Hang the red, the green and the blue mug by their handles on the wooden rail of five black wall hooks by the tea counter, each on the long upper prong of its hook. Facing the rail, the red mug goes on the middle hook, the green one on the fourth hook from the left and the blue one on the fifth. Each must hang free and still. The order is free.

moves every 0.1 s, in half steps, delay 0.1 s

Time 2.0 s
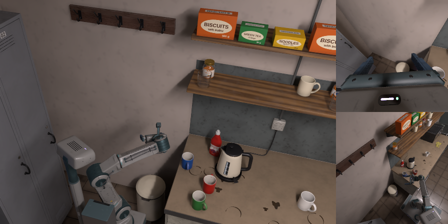C538 R484802581471550582595507529110e424791495

hold
R505506498498498495500
R513518495497496488500
R526532490492492479500
R535544485488488473500
R541552481486484468500
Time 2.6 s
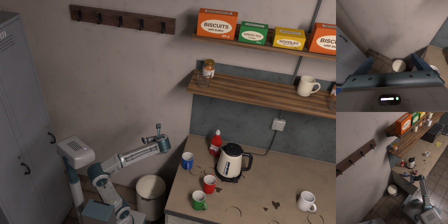C538 R488808579474558577594497534110e426791497

R545554478485482465500
R546552474485482465500
R546550474484482467500
R546550474483482469500
R547546473483480469460
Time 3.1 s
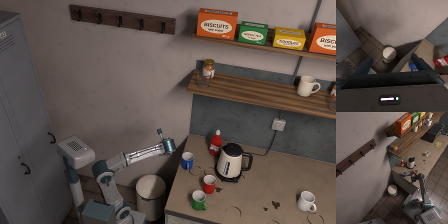C538 R500821573482574565583476550110e431789500

R548544471483478469460
R547542468483478469460
R547542468481478470462
R549542467480478471500
R550540465482478472500
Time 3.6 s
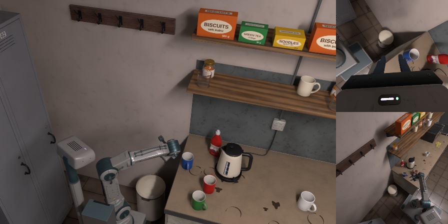C538 R512832565492586550564466569036e435789504

R550540465482476472500
R550538465479476473500
R550538465478474475500
R553538464480474476500
R551536463480474476500
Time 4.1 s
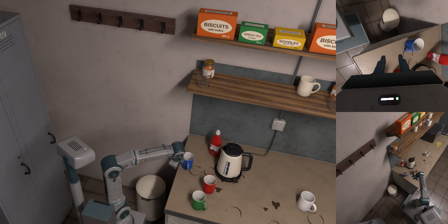C538 R525841556503594534539468586036e440788507

R551532463480474476500
R551528463478474475500
R552524462477474477500
R552520462477472477500
R552518462479472478500
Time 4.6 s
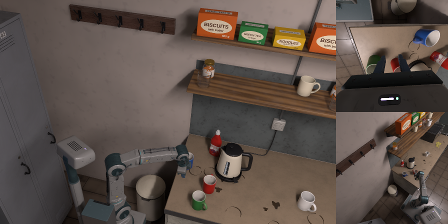C538 R538848547517597518512480597036e444788510

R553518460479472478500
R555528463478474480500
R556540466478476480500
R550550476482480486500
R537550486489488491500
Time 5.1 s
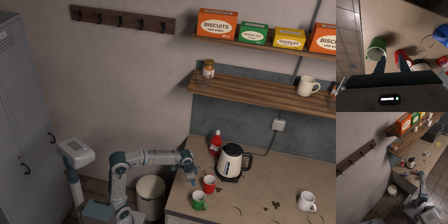C538 R551856538530595506488498599036e449789514

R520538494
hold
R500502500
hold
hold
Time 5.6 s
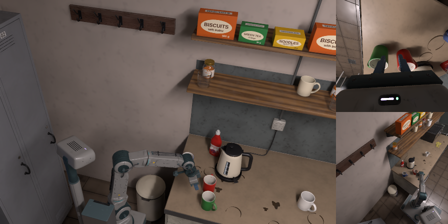C538 R554861538531595504486500599036e451789516

R518502495
R535502489501504498500
R555508485501506498500
R560510483501508498500
R555512485
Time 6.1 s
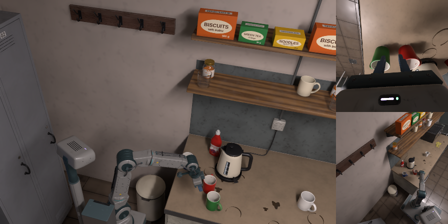C538 R563863535532595504489500599036e459790520

R542510488
R522506494
hold
hold
hold
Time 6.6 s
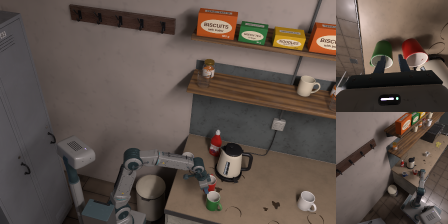C538 R568864533532595503490500600036e464792523

hold
R513492499
R527486499501502498500
R535492500
R530502500
R520506500
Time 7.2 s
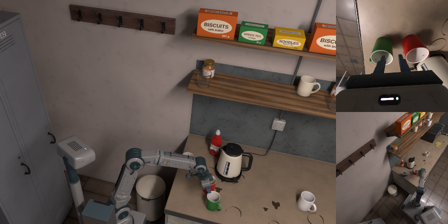C538 R573862533533594503491500600036e468793525

hold
hold
hold
hold
R504518500498498499500
R509534500
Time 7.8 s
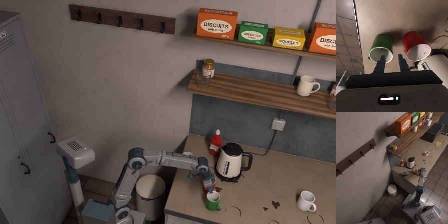C538 R575864533533594503490500600036e469794525

R514546502500498500500
R514544502
R514542502
R513538501
R511532500
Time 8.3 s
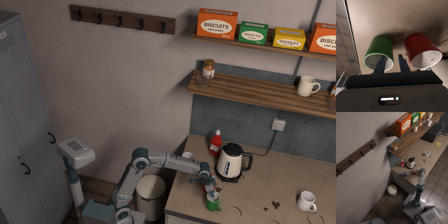C538 R579875533533594503490500599036e475796528

R508526501
R506514501
hold
R500500500
R499500502500500500464
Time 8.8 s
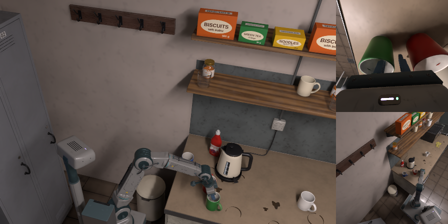C538 R580878533533594504490500599036e477797528

hold
hold
hold
R500498500
R500486500
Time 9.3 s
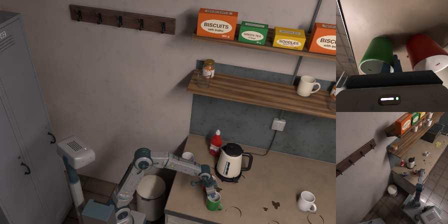C538 R580878534533594503490500599008e477797529

R500472500
R501458498
R498454499
R500456500
R500464500
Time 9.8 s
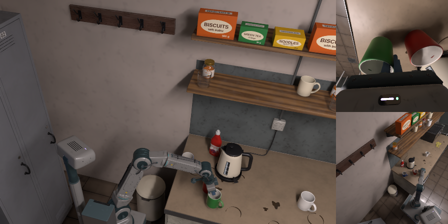C538 R580870534533594504490500599008e475796527

R500478500
hold
hold
hold
R499476508499498497500
R497450521500498496500
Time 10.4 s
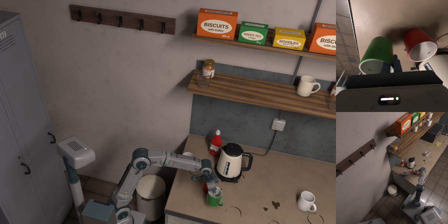C538 R580866534533594504489500599008e474795527

R492426542502494490500
R488418562505492485500
R482414582506490481500
R477418588507490479500
R471424592510488478500
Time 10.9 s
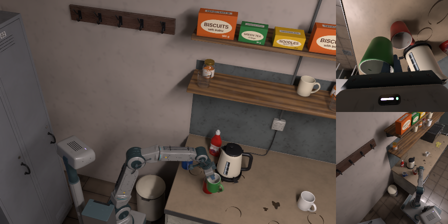C538 R577847550545589510483497598008e465792526

R466428592510488476500
R463430595512486477500
R460434596512486477500
R456436594514486478500
R452438595514486478500
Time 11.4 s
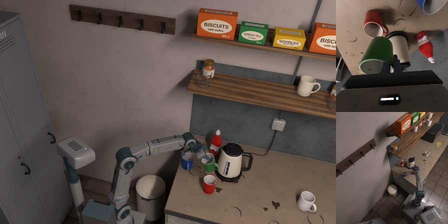C538 R568830574559576525470492595008e454789521

R449442596514486478500
R446446599517484477500
R441448599519484478500
R440450598518482479500
R438454597518480479500
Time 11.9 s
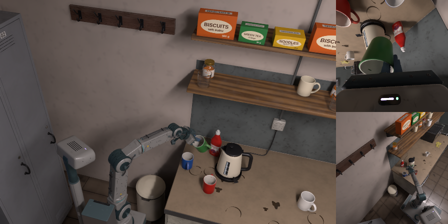C538 R554816599568559544456485589008e447788517

R436456596518480479500
R432456595520478480500
R428456595519476482500
R425458592519476482500
R422454588521474483500
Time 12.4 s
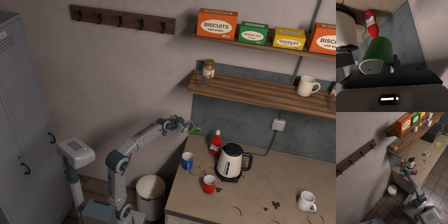C538 R537805623565540565437481575008e444788516

R419452585523472482500
R417450579523472482500
R413448578523472482500
R411444573523472482500
R412442566523472482500
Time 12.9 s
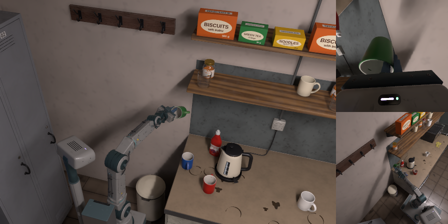C538 R516793643551516584418479553008e443788517

R410440561525472483500
R410438555525472483500
R410436550525472483500
R407436547525472483500
R405438543526472485500
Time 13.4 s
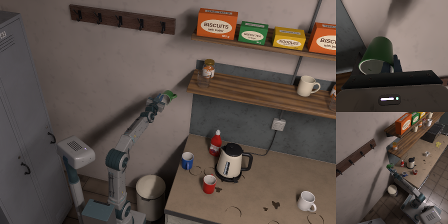C538 R493778658529491595405484528008e444788520

R404442541526472485500
R403442536524472484500
R399446532522470484500
R398450527522468484500
R398454523522468485500
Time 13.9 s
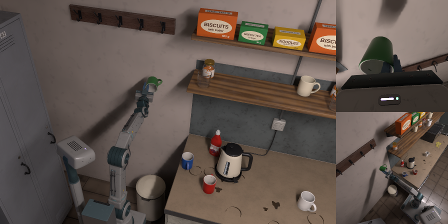C538 R468764667502469595400494500008e445789526

R397456520522468485500
R395458515521466487500e497506536
R399462510519466487500
R402466505517466486500
R413470499516470488500
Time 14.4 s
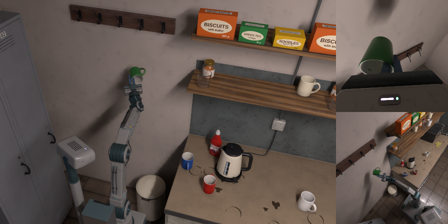C538 R442754671471456585405508471008e445791535

R432476496513474490500
R451484496510482493500
R475492498506490496500
hold
hold
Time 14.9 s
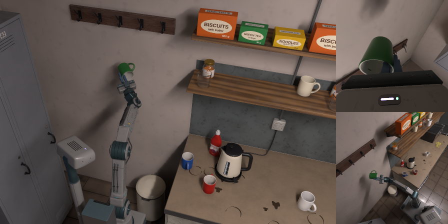C538 R431751670457452577410515459008e445792539

R501498498
hold
R501498498503500499500
R500496500
R500494500
R500484500e500488500
R501474498e500476500
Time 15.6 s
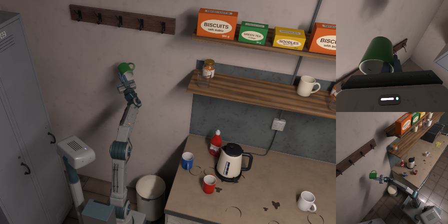C538 R431750670457452576410515459008e445791539

R501464498e500464500
R500458500e500460500
R498448499e499456502
R500444500e499456502
R501446498e499456502
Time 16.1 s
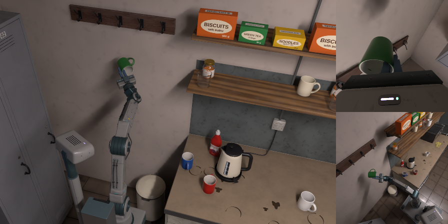C538 R431739670457452576410515459008e445781539

R500452500e500456500
R500454500e500456500
R500454500e500456500
R501452498e500456500
R501454498e500456500
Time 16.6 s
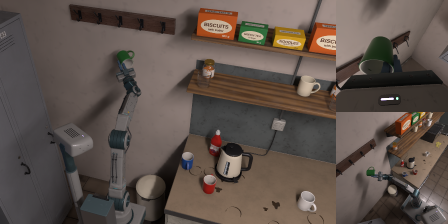C538 R431727670457452576410515459008e445770539

R501452498e500456500
R500454500e500456500
R498456499e500456500
R500456500e500456500
R500454500e500456500
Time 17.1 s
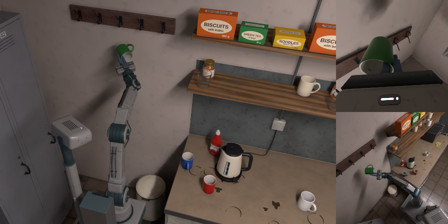C538 R431716670457452576410515459008e445759539

R500452500e500456500
R500452500e500456500
R501454498e500454500
R501452498e500454500
R499452497e500454500
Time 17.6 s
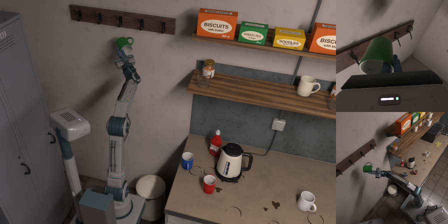C538 R431705670457452576410515459008e445747539

R498454499e500456500
R500456500e500456500
R500454500e500456500
R501452498e500456500
R501454498e500456500
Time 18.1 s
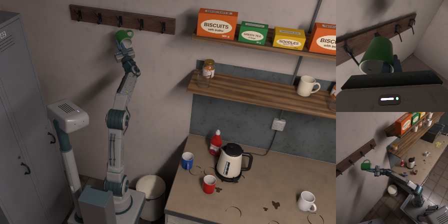C538 R431694670457452576410515459008e445736539

R501458498e500456500
R500464500e500456500
R500472500e501462498
R500482500e500476500
hold
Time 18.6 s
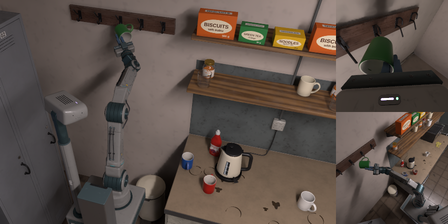C538 R431686670457452576410515459008e445726539

hold
R509476500
R521456503502500501500
R533438514
R538438532501502503500
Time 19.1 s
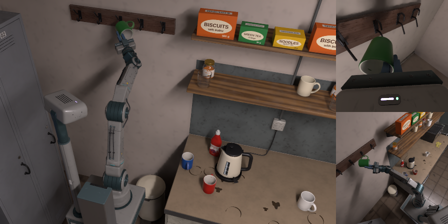C538 R434679671457452576410515459008e446727542

R535454546
R528480551
R516506542
R511520531
R507526518501498498500
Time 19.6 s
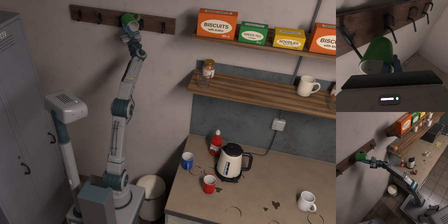C538 R440676682458451577410514459008e449733555

R507528514499496497500
R507528514498494495500
R507528514498494495500
R505524509498492495500
R504524506498494495500
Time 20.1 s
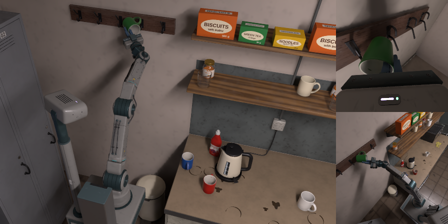C538 R442683685453455576412516455008e451735559

R503520503498494495500
R503516503498494495500
R500508500
R497504501
hold
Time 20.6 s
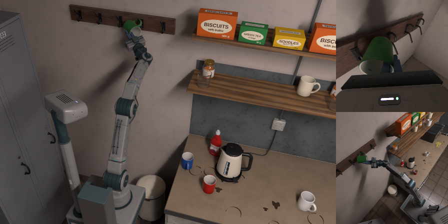C538 R443687686449458575414518451008e453736560

hold
R496500498500500500540
R496500498500500500540
R498500499500500500540
R502500501500500500518
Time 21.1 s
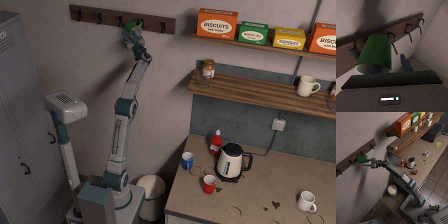C538 R442687686449458575414518451057e452736560

hold
hold
R507496494
R518490484
R530490472
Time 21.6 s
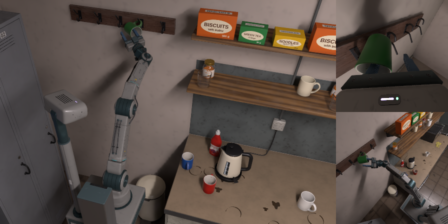C538 R444686685449458575414518451065e453736559

R536498459
R539512451
R541522446
R546536439496500498500
R553552434492504499500
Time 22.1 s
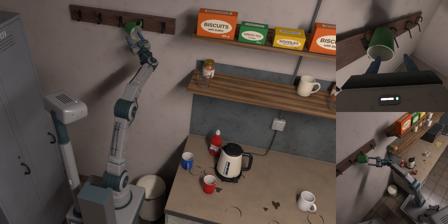C538 R454690673449458575414518451065e453730548

R562566433484508497500
R563580440477510498500
R566588448472512499500
R568594455470514498500
R567594453470514498500
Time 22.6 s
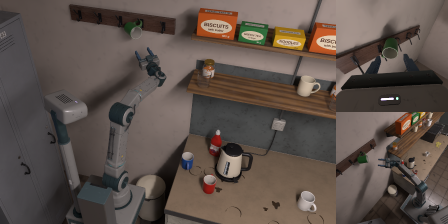C538 R470710658456474586410510457065e451725532

R567596451470514500500
R566596450469514502500
R565594448469516502500
R564594445471516502500
R562592442471516502500
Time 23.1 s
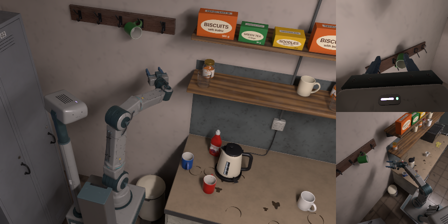C538 R486734645469497595405499469065e448723523

R562594442471516502540
R562592442471516502540
R563594440471516502528
R562594442471516502500
R565592441471518502500
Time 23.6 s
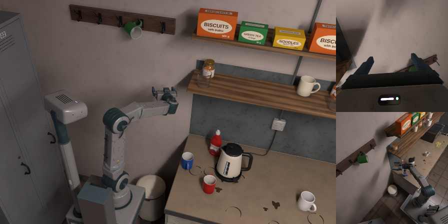C538 R502758630482520596402490484108e448723518

R565592441470518504500
R567592442470518504500
R566594444470516504500
R568592445471518502500
R569592443472518503500
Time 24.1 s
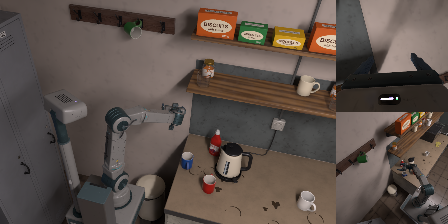C538 R519781615496544590401485502108e451723520

R570590441472518503500
R570592441472518505500
R570588441474518504500
R569588438474518504500
R568586436474516504500
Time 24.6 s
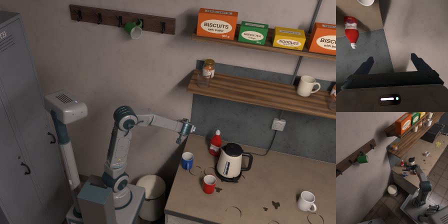C538 R536803600507563578404484521108e460726527

R568586434474518504500
R567584431474518504500
R564582428475518502500
R563580427475516502500
R562578423475518502500
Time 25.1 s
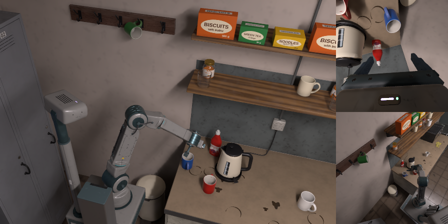C538 R553825583515578561408487538108e472731535

R559578421475518502500
R558578418475518502500
R555580419477516503500
R552584420477516503500
R548586425477514503500
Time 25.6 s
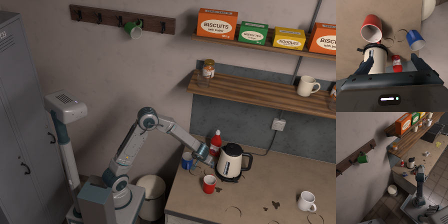C538 R567845562520589541415494553108e486739542

R543588436478512501500
R535582454482508501500e555548520
R524570476488506501500
R512544492495504502500
R504520500
